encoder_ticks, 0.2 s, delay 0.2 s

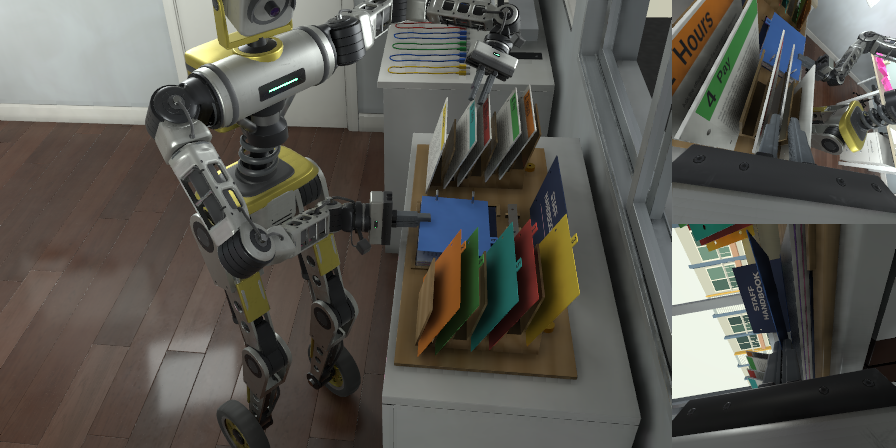R joints 54 9 -116 101 -49 -63 15, 361 158 924, 70 71 -6, 1 -9 -100, 0. L joints 102 117 -103 93 -44 93 -61, 243 469 1053, 23 -75 -62, -70 -57 44, 14. Torso joints 469. Base. Camera 1175 -778 1894, -60 51 -62, 67 74 -5
2660,2147,730,3195,1488,1330,2218,0,3209,3376,874,3112,1548,3109,1349,14,469,0,0,2048

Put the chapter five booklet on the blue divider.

2660,2147,730,3195,1488,1329,2217,0,3201,3393,835,3130,1544,3076,1318,14,469,0,0,2048
